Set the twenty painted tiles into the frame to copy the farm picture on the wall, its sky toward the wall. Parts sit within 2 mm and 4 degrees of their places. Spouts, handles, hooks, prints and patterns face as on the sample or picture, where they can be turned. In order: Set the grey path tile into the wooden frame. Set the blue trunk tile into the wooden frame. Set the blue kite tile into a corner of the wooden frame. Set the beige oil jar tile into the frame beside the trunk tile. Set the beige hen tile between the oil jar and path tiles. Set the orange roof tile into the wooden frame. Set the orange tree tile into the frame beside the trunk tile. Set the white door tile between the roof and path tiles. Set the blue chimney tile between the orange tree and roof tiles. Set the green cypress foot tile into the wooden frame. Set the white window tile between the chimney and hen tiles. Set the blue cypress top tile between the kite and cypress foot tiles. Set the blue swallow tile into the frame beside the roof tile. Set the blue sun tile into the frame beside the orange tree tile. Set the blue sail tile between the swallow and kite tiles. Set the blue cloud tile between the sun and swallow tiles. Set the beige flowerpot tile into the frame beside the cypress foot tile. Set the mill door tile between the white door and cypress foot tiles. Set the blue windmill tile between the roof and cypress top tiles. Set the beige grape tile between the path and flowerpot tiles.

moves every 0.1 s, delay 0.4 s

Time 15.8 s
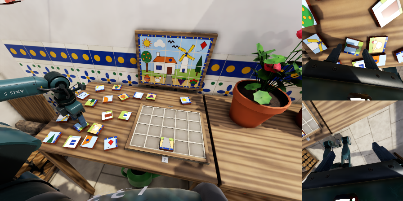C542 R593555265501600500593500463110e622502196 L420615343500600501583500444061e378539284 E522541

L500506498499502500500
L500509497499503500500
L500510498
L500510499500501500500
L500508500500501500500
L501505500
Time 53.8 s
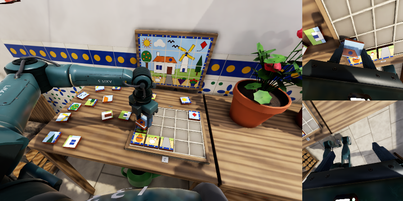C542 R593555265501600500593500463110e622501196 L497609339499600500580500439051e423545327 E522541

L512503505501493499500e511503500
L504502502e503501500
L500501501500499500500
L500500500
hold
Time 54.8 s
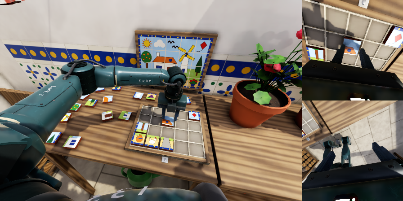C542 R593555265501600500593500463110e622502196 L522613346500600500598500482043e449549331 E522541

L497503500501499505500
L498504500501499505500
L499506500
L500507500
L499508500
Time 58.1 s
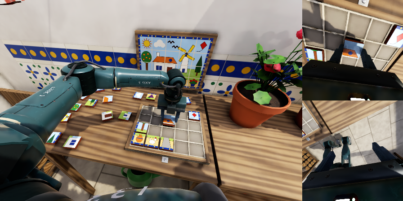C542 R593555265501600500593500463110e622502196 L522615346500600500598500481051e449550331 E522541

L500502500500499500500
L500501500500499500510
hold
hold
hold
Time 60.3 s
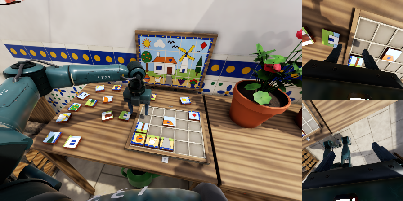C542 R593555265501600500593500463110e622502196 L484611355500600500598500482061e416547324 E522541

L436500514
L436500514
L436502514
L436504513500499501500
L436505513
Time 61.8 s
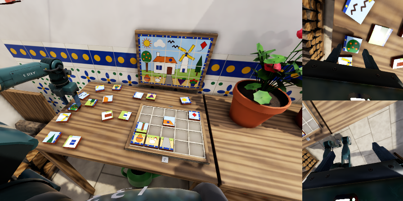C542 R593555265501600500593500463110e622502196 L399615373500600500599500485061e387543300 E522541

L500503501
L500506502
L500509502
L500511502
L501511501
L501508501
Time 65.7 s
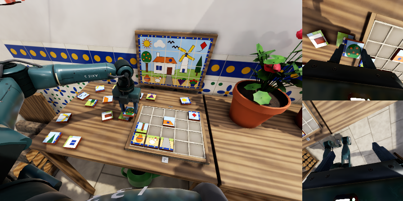C542 R593556265501600500593499463110e622502196 L479610355500600501598500481051e410545321 E522541

L504502499
hold
hold
hold
L500502501
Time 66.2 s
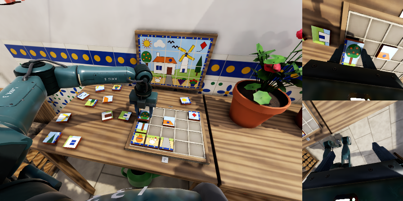C542 R593555265501600500593500463110e622502196 L494613351500600500598500480051e423547327 E522541

L500505501
L500508500500499500500
L500509500
L500508500
L500506500
L500504500
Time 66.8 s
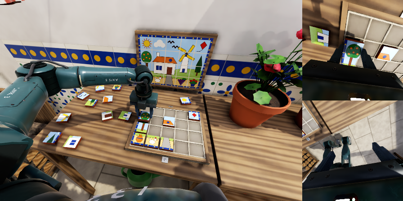C542 R593555265501600500593500463110e622502196 L494614351500600500598500480051e424548327 E522541

L500502500500500500510
L500501500
hold
hold
hold
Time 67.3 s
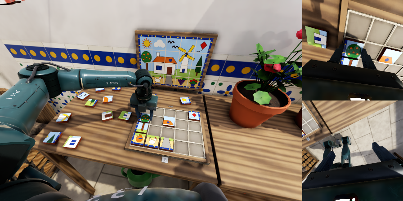C542 R593555265501600500593500463110e622502196 L494618351500600500598500481051e424549327 E522541

L500499500
L499497500
L497494500500502500500
L492493501499505500500
L480492503499513500500
L466491505500522500500
L450493507500532500500
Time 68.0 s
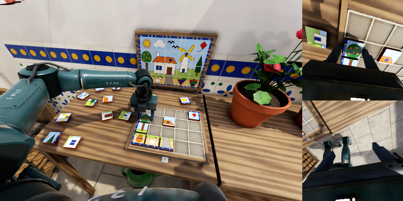C542 R593555265501600500593500463110e622502196 L494617351500600501598500481061e424549327 E522541

L439496509500539500500
L433500509500543500500
L434503508500542500500
L444505507500537500500
L456505506500529501500
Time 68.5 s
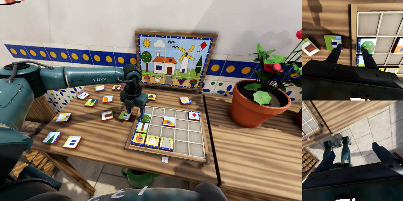C542 R593555265501600500593500463110e622502196 L480613353500600500588500453061e413547322 E522541

L473504504500519501500
L486503502500510501500
L495501501
hold
hold
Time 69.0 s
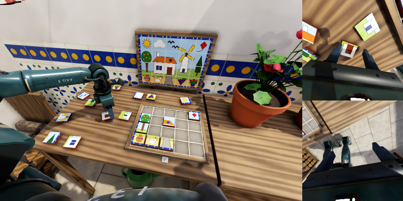C542 R593555265501600500593500463110e623502196 L450615357501600500540500408061e395544309 E522541

hold
L501503500
L501506500499500499500
L501509500
L500510501500501500500
L500510500
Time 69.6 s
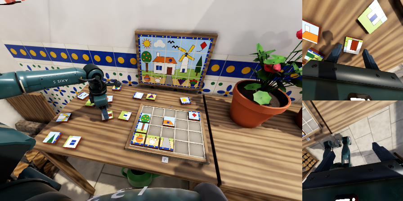C542 R593555265501600500593500463110e622502196 L446615358500600500532501405061e393544307 E522541

L500509500
hold
hold
hold
L500500500500500500483
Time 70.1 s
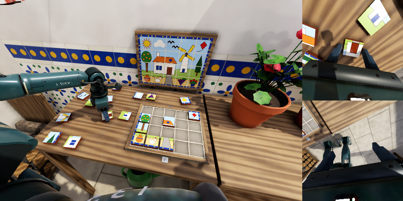C542 R593555265501600500593500463110e622502196 L447620358500600500531500405061e394545308 E522541

hold
L500501500
hold
hold
L500501500500500500491
hold
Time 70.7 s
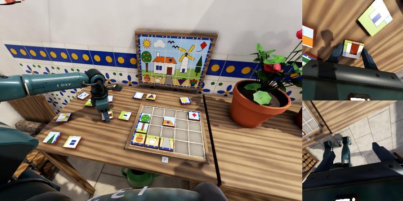C542 R593555265501600500593500463110e622502196 L447621358500600500531500405052e394546308 E522541

hold
L500498500
L500494500
L502488500500501500500
L506484498500504500500e500493501
L514481495500511500500
L524481492500519500500
L535483488500528500500
L543486485500535500500
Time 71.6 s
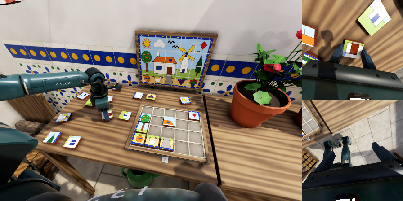C542 R593555265501600500593500463110e622502196 L447619358500600500530500405051e394545308 E522541

L547491483500539500500
L549496482499539500500
L550499482500539500500e531501522
L549500483500540500500e532498521
L549500483500540500500
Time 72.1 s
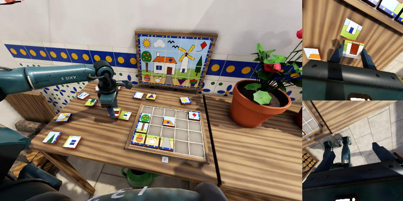C542 R593555265501600500593500463110e622502196 L461610353500600500492500400051e398543312 E522541

L549500483500540500500
L549502482500539500500
L548503483500539499500
L548504483500539499500
L546505484500537500500
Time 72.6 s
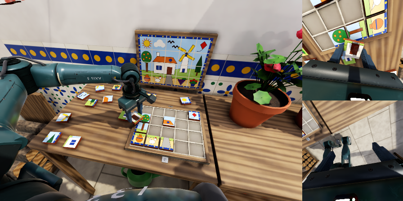C542 R593555265501600500593499463110e622502196 L486609344500600500428500430051e414543323 E522541

L539506485500532500500
L530506489500525500500
L518504493500516500500
L509502497500508500500
L503501499
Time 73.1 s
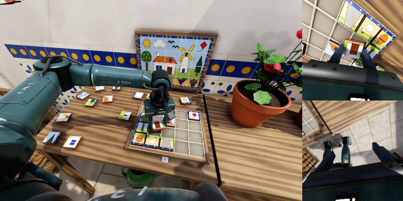C542 R593555265501600500593499463110e622502196 L511610335500600500400500493051e436545330 E522541

hold
hold
hold
L500502500
L499505500
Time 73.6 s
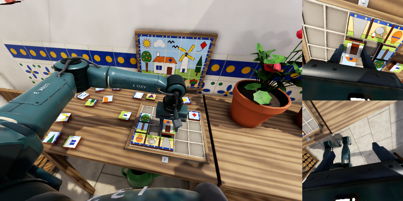C542 R593555265501600500593500463110e622502196 L520612332500600500402500519051e445547331 E522541

L499509500
L499510500
L500509500
L500506500
L500504500
L500502500500500500510
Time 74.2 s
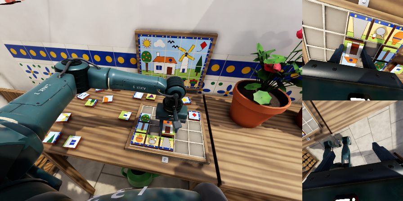C542 R593555265501600500593500463110e622502196 L520614331500600500402500519051e445548331 E522541

hold
hold
hold
hold
L500499500
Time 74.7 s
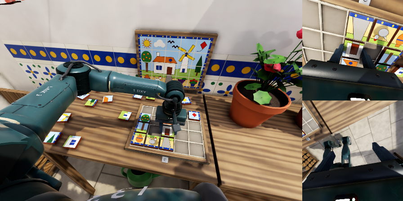C542 R593555265501600500593500463110e622502196 L520618331500600500402500519052e446549331 E522541

L499497500
L498494501
L494492504500499500500
L485490511500498500500
L474490519500497500500
L462492528500496500500
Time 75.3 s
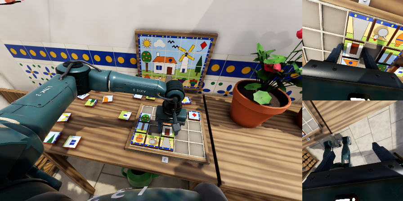C542 R593555265501600500593500463110e622502196 L520617331500600500402500519061e445549331 E522541

L453494534500495500500
L448496537500494500500
L446498538500494500500e461493488
L446499538500494500500e467494488
L446500539500494500500e471494488
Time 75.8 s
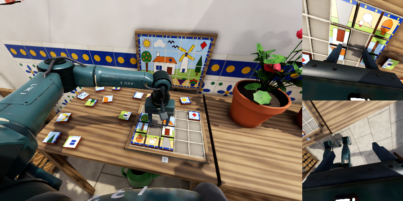C542 R593555265501600500593500463110e622502196 L507612341500600500401500514061e435546330 E522541

L447501538500493500500e475499488
L447501538500493501500e481500490
L447502538500494501500e486500492
L446504538500494500500
L447505538500494500500
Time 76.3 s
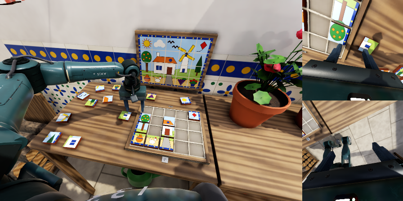C542 R593555265501600500593500463110e622502196 L479611361501600500400501503061e416543324 E522541

L450505536500494500500
L458505530501495501500
L467506523501496501500
L480504515
L490503508
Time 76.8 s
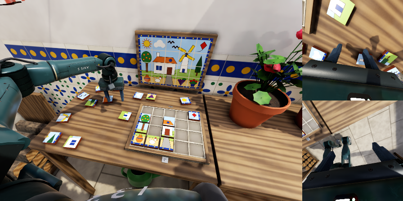C542 R593556265501600500593500463110e623502196 L452613381501600499400501492061e409544320 E522541

L497501503
hold
hold
L500503501
L499506502
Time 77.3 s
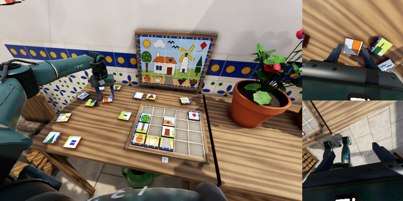C542 R593556265501600500593500463110e622502196 L439616389500600500401500487061e411546321 E522541

L500510502
L500511501
L500510500
L500508500
hold
hold
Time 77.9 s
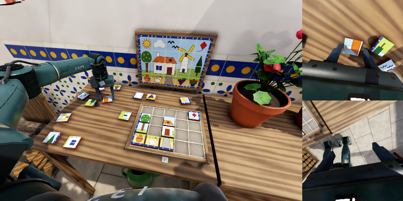C542 R593556265501600500593500463110e622502196 L439618390500600500401500487061e412547322 E522541

hold
L500500500500499500483
L500501500
L500501500500500500500
hold
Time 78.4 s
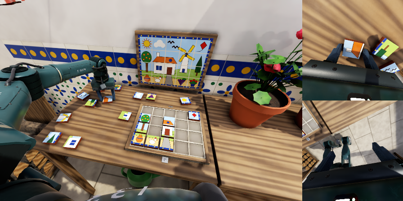C542 R593556265501600500593500463110e622502196 L439621390500600500401500487061e413548322 E522541

hold
L500501500500500500492
hold
hold
L500498500
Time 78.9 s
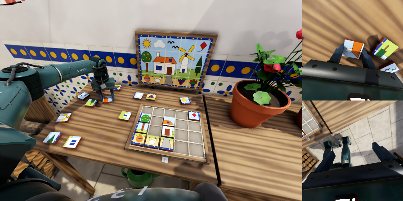C542 R593556265501600500593500463110e622502196 L439621390500600500401500487051e413548322 E522541

L500494500
L502488499500499500500
L506483497500497500500
L515481491500492500500
L526480485500487500500
L538482477500480500500
L547485473500476500500e500491500
L552492470500473500500e506492504
